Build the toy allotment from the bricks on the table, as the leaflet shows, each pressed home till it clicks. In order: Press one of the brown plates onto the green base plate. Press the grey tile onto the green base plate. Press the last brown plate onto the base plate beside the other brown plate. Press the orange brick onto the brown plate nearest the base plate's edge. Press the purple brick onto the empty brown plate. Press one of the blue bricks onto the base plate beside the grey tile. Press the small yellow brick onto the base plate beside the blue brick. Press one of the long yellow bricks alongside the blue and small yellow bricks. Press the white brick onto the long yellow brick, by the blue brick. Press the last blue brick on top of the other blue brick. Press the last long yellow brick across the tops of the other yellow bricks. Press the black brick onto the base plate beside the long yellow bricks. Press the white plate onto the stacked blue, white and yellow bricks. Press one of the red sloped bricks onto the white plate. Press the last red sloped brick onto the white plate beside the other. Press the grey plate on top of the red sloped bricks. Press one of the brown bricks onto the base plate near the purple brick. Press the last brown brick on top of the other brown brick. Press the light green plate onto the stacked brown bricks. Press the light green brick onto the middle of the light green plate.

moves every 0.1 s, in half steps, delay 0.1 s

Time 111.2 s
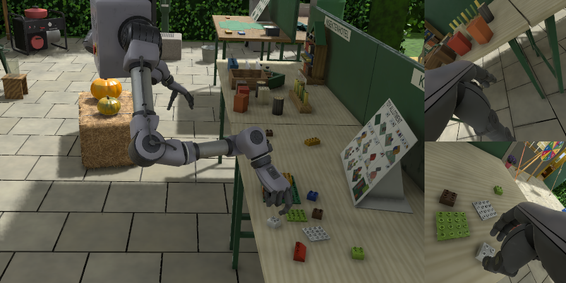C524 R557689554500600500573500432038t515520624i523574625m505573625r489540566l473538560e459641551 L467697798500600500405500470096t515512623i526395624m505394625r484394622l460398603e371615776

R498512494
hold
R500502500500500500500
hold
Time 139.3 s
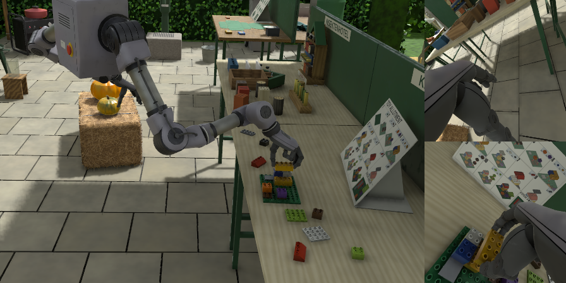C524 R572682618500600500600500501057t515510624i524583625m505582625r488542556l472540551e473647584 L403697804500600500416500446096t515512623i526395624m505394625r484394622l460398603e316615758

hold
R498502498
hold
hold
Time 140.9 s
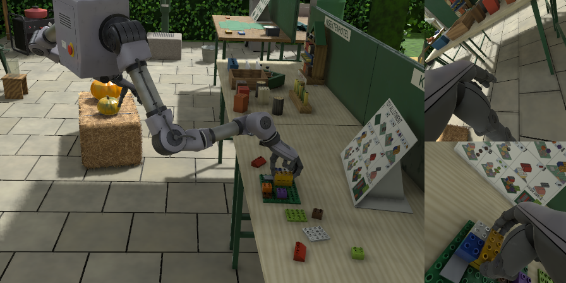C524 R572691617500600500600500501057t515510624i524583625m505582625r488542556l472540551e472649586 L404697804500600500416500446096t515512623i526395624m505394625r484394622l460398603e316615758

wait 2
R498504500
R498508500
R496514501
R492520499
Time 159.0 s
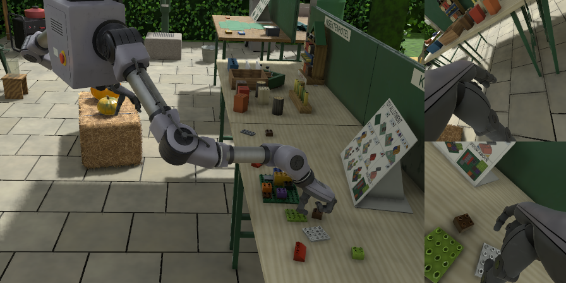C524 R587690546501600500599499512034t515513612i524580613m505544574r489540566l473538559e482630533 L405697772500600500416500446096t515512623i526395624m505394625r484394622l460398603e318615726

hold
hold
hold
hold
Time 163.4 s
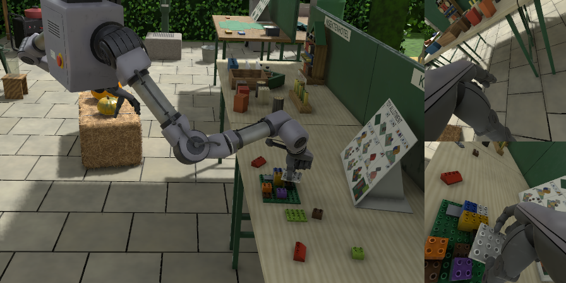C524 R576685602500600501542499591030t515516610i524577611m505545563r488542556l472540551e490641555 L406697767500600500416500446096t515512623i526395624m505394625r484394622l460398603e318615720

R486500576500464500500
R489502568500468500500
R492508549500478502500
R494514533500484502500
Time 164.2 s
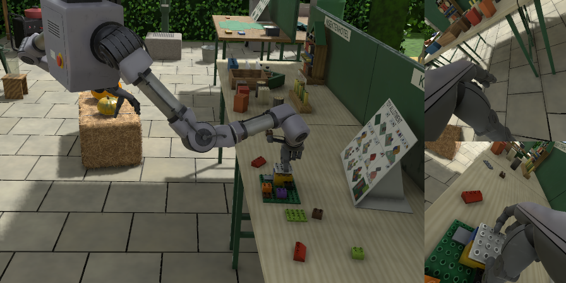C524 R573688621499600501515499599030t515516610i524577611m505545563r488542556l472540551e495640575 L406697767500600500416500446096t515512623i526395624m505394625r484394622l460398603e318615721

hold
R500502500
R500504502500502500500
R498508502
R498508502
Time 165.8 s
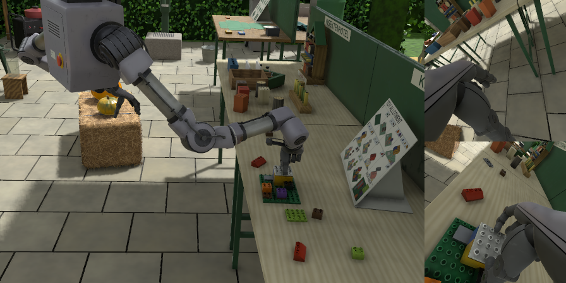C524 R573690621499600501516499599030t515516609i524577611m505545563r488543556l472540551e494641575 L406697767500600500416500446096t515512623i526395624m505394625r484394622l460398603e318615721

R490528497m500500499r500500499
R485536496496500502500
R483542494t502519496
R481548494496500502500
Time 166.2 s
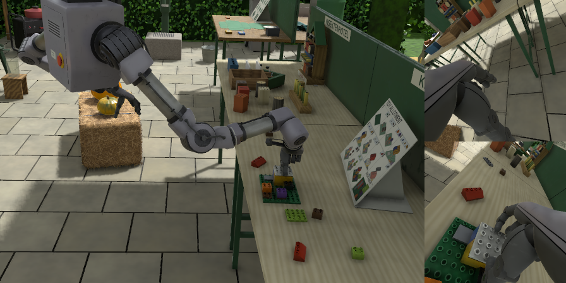C524 R573691621499600501516500599030t515516608i524577609m505545563r488543556l472540551e494641575 L406697767500600500416500446096t515512623i526395624m505394625r484394622l460398603e318615720

R479552495
R479548495
hold
R479548495
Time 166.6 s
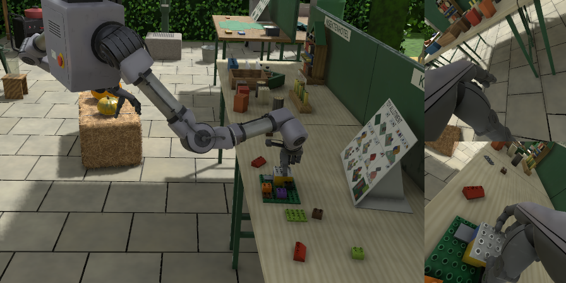C524 R572692621499600499516501599029t515517608i524577608m505545562r488543556l472540551e493642575 L407697767500600500416500446096t515512623i526395624m505394625r484394622l460398603e319615720

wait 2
R483536496
R488526498t501514499i499486498
R492516497t501505500i500495500
R496508499t500500499i500500501
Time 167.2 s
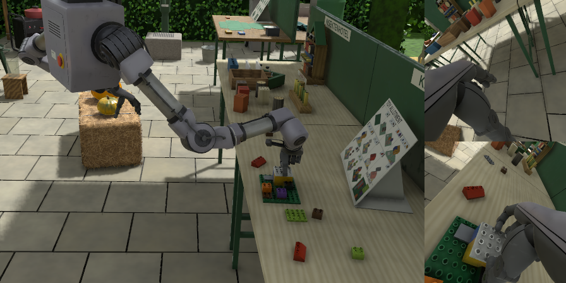C524 R572692621499600499517501599029t515516608i524577608m505545562r488543556l472540551e494642576 L406697767500600500416500446096t515512623i526395624m505394625r484394622l460398603e318615720

R498504498t500499500i500501502
R500500498
Rt500498500i500502504
R500498500t500496502i500504506
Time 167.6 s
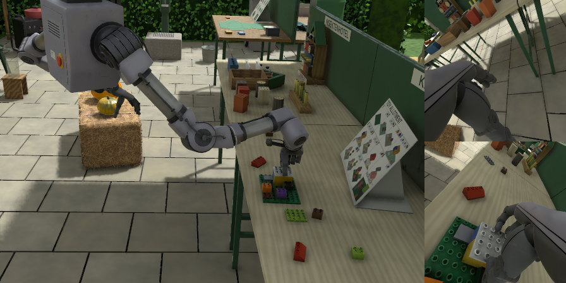C524 R572692621498600499516501599030t515516608i524577608m505545562r488543556l472540551e495641576 L406697767500600500416500446096t515512623i526395624m505394625r484394622l460398603e318615721

R500492500t500492507i500506509m500499503r500499503l500499502
R500486498t501492507i501507509m500499506r500499505l500499504
R499474496t501491506i501512509r500499505l500499504
R498466500t501499502i501510505m500500506r500499506l500499505
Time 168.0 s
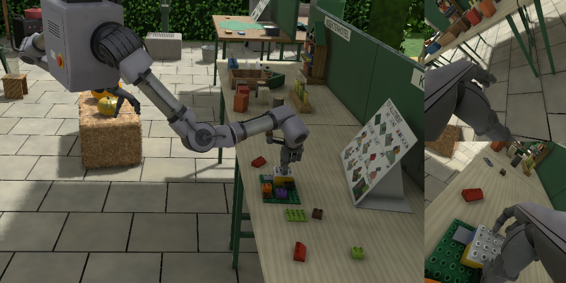C524 R572689621498600500516501599039t515509615i524582618m505544567r488542559l472539554e495641575 L406697767500600500416500446096t515512623i526395624m505394625r484394622l460398603e318615721

R500464502t500502500i500501499m500500506r500499505
R502476500i500496496r500499504l500499503
Ri500495496m500500503l500499502
R500496500r500499501
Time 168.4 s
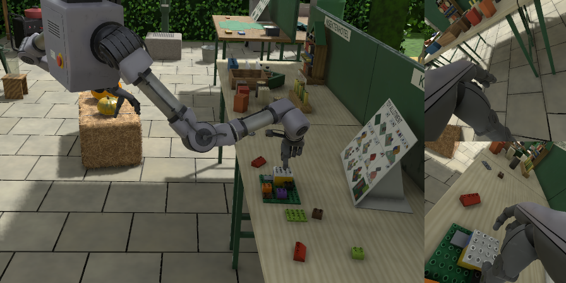C524 R573683621498600499516501599038t516510616i524584618m505544573r489541565l473538558e495640574 L406697767500600500416500446096t515512623i526395624m505394625r484394622l460398603e318615721

hold
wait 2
Rt500498502i500503503m500500505
Rt499492506i501511507m500504522
Rt499484508i501518508m500526543
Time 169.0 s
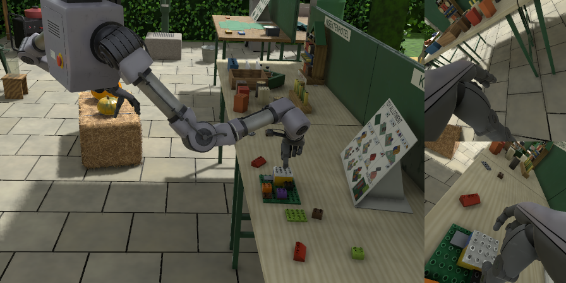C524 R572683621498600499516501599038t516510616i524583617m505544575r489540566l473538559e495640574 L406697767500600500416500446096t515512623i526395624m505394625r484394622l460398603e318615721

Rt500481505i502518504m500552544
Rm500552527
Rm500538508
Rt500498499m500518500
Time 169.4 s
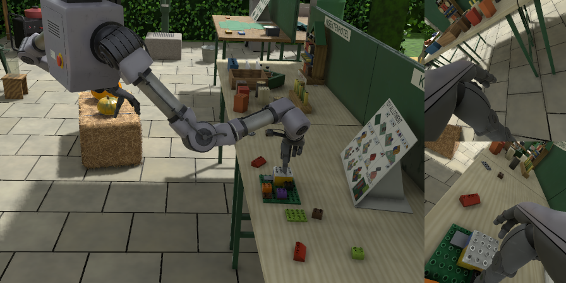C524 R572683621498600499516501599091t515490624i526605625m505588625r489540566l473538559e495640574 L406697767500600500416500446096t515512623i526395624m505394625r484394622l460398603e318615721

Rt500499500
Rt500505501i500496501m500499500
R495500509500502500500t500509501i499492501m500493500
R489500522500508500500t500512501i499490501m500490500
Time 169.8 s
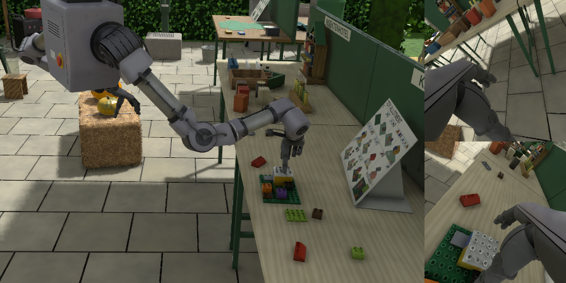C524 R572683621498600499516501599096t515489623i526604625m505605625r489540566l473538559e495640574 L406697767500600500416500446096t515512623i526395624m505394625r484394622l460398603e318615721

R478502545500516500500i499490500m500489500
R468502565500524498500t500505500i500496500m500495500
R458502582500528498500t500505500i500496500m500495500
R455500590500530498500t500505500i500499500m500499500
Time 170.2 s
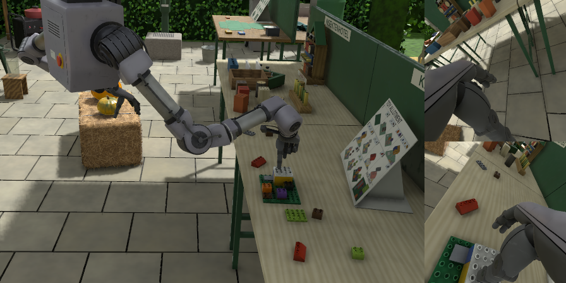C524 R568683629499600499526501596077t515501624i525592626m505593625r489540566l473538559e490644579 L406697767500600500416500446096t515512623i526395624m505394625r484394622l460398603e318615721

R453500593502532498500t500510500i500496500m500496500r500500499l500500499
R455500588502532498500t500501500i500499500m500498500r500500501l500500501
R458508580500530500500t500498500i500499500m500498500r500500501
R466518567500524500500r500500501l500500501
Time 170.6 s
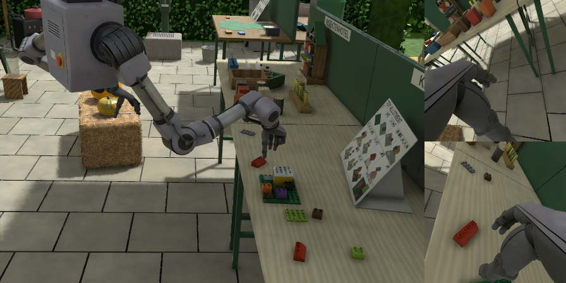C524 R559683648500600500548500588066t515509624i524589626m505590625r489540565l473538559e477651595 L406697767500600500416500446096t515512623i526395624m505394625r484394622l460398603e318615721

R478528547500516498500
R485534528500508498500
R493532511500504500500
R498520502
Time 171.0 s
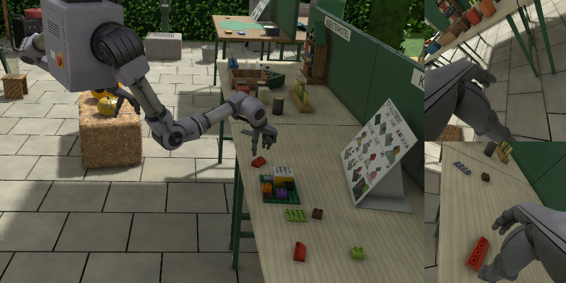C524 R554688658500600500559500581070t515505624i524590626m505590625r489540566l473538560e469651605 L406697767500600500416500446096t515512623i526395624m505394625r484394622l460398603e318615721

R502510500
hold
R500500500
hold
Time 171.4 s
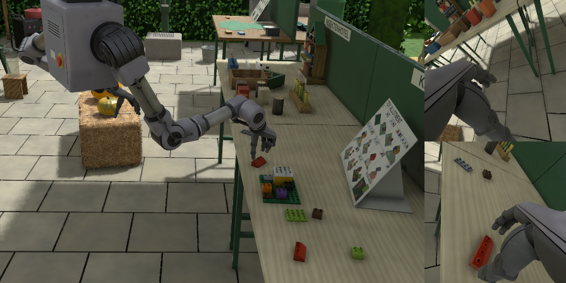C524 R554691659500600500559500581070t515505624i524589626m505590625r489540566l473538560e469652605 L406697767500600500416500446096t515512623i526395624m505394625r484394622l460398603e318615721

hold
R500506500
R500514500
R500524500
R500530500
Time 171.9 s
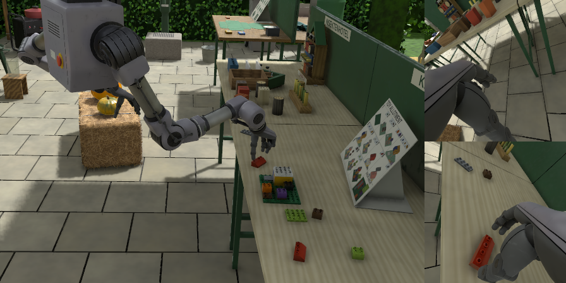C524 R553692659500600500559500581070t515505624i524589626m505590625r489540566l473538560e469652605 L406697767500600500416500446096t515512623i526395624m505394625r484394622l460398603e318615721

R500530500
R500526500t500502500m500499500
R500520500t500505500i500496500m500495500
R500512500t500505500
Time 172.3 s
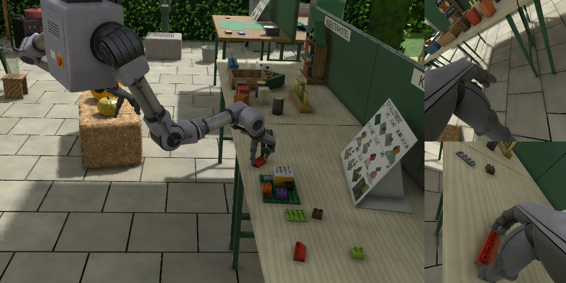C524 R553698659500600500559500581070t515505624i524589626m505589625r489540566l473538560e468652604 L406697767500600500416500446096t515512623i526395624m505394625r484394622l460398603e318615721

R500506500t500505500i500496500m500495500
Rt500505500i500496500m500495500
Rt499500500i500496500m500499500
Rt500504500i500499500m500498500
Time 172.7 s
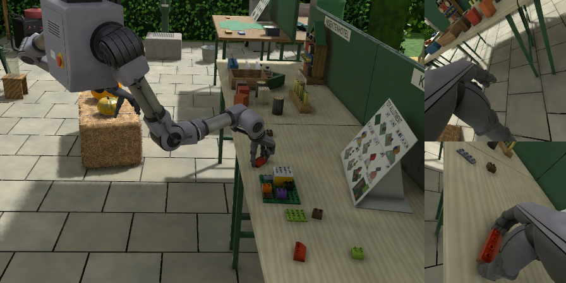C524 R554700659500600500559500581061t515509624i524585626m505585625r489540566l473538560e468652604 L406697767500600500416500446096t515512623i526395624m505394625r484394622l460398603e318615721

Rt501519499i499493500m500492499r500500498l500500498
Rt502533495i499486499m500485497r500500497
Rt503537492i499482498m500482496r500500497l500500497
Rr500500497
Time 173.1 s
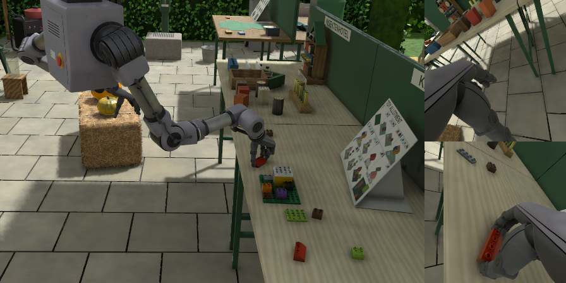C524 R553700659500600500559500581058t515511625i524584626m505584625r489540564l473538558e468652604 L406697767500600500416500446096t515512623i526395624m505394625r484394622l460398603e318615721

Rt503536491i499481497m500480495r500500497l500500498
Rr500500497l500500498
Rr500500497l500500498
hold
R500496500t504536491r500501497l500501498
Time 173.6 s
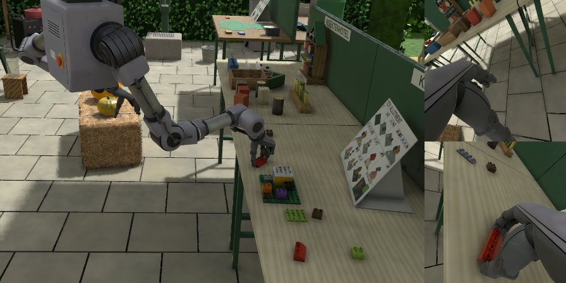C524 R553700659500600500559500581057t514511624i524584625m505584625r489540560l473538555e468652604 L406697767500600500416500446096t515512623i526395624m505394625r484394622l460398603e318615721

R500482500
R502460498
R505432493500506500500r500501499l500501498
R510420481500512500500
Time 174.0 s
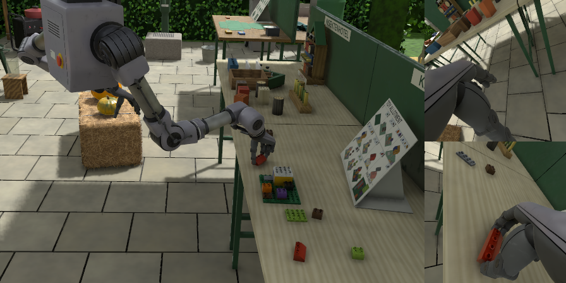C524 R553696659500600500559500581057t514511624i524584625m505584625r488541557l473539553e468652604 L406697767500600500416500446096t515512623i526395624m505394625r484394622l460398603e318615721

R516428466500524500500
R522452451500532500500r500501499l500501499
R525474442500538500500
R526492438498540500500
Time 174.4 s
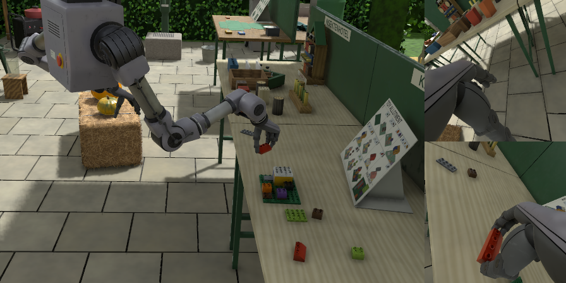C524 R557682652500600500571500571057t514511624i524584625m505584625r488542556l472540551e469652602 L406697767500600500416500446096t515512623i526395624m505394625r484394622l460398603e318615721

R526500438498540500500
R528500438500540500500
R529500440500540500500
R528500438500540500500
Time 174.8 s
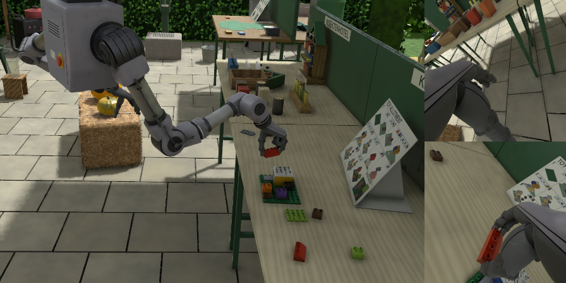C524 R562681639500600500588500548057t514511624i524584625m505584625r488543556l472540551e470654596 L406697767500600500416500446096t515512623i526395624m505394625r484394622l460398603e318615721

R528502438500540500500
R527500440500540500500
R525500444498538500500
R522504453498532500500
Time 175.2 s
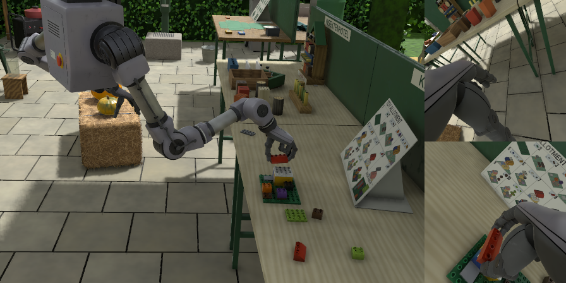C524 R568681627500600501598500520057t514511624i524584625m505584625r488543556l472540551e472654590 L406697767500600500416500446096t515512623i526395624m505394625r484394622l460398603e318615721

R515510464500524500500t505537491
R509514477500516498500
R503514490
R502510498
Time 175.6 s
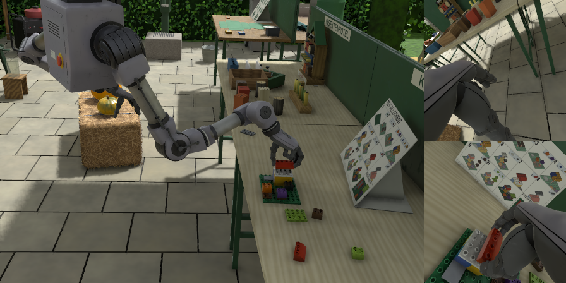C524 R571682619500600501600500502057t515511624i524584625m505584625r488543556l472540551e474653587 L406697767500600500416500446096t515512623i526395624m505394625r484394622l460398603e318615721

hold
hold
R500500500
hold
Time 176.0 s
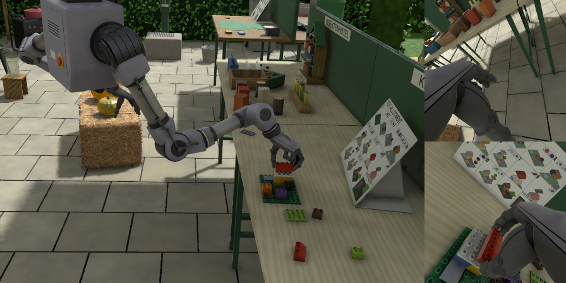C524 R572684618500600500600500501057t516511624i524584625m505583625r488543556l472540551e474654587 L406697767500600500416500446096t515512623i526395624m505394625r484394622l460398603e318615721

hold
R500502500
R498506498500498500500
R498508496
R499508496
R500506498
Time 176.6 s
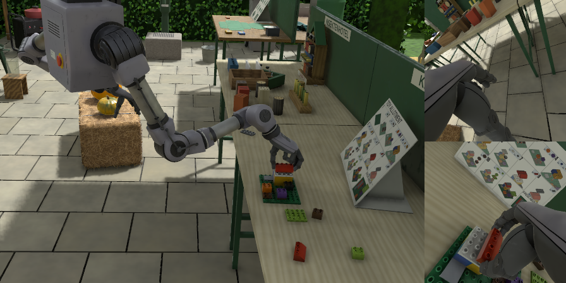C524 R571684618500600500600500502057t516511624i524584625m505583625r488543556l472540551e473654586 L406697767500600500416500446096t515512623i526395624m505394625r484394622l460398603e318615721

R500506498
R500506498
R500506500
R500504500
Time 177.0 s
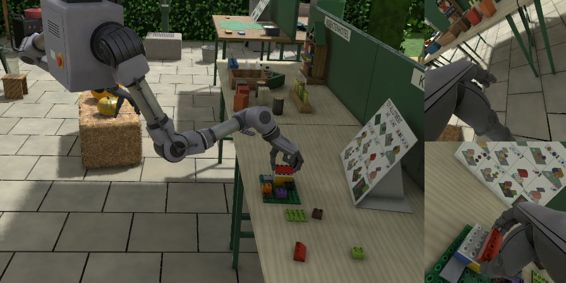C524 R571686617500600500600500502057t516511624i524584625m505583625r488543556l472540551e473654586 L406697767500600500416500446096t515512623i526395624m505394625r484394622l460398603e318615721

hold
R498502500
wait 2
R498506500
R496508501t502537491i499481498m500481496
R494514499
R492520497
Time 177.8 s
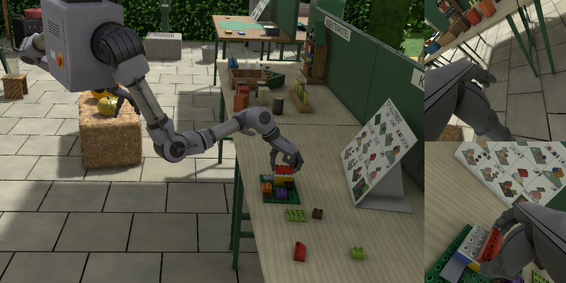C524 R571686617500600500600500502057t516511624i524584625m505583625r488543556l472540551e473654586 L406697767500600500416500446096t515512623i526395624m505394625r484394622l460398603e318615721

R490528497
R488534498498498502500
R485534496
R485534496
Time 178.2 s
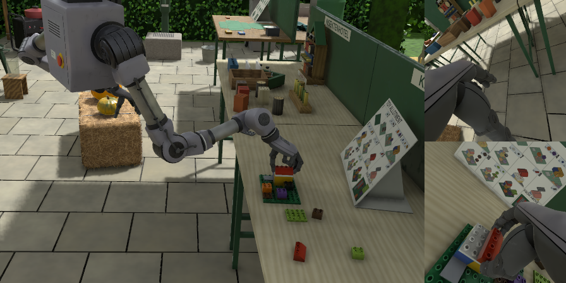C524 R571687617502600500600498502057t515511624i524584625m505583625r488543556l472540551e472655586 L406697767500600500416500446096t515512623i526395624m505394625r484394622l460398603e318615720

hold
hold
hold
R488526498
R492518499t502528495i499486499m500486497
